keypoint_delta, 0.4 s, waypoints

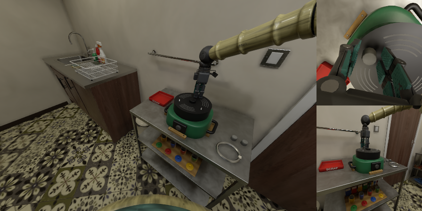R 261 350 601, 0 100 0, -24 0 -97, 44. Camera 529, 0 60 80, 100 0 0

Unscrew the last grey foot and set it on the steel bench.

R500500500540500467458499532
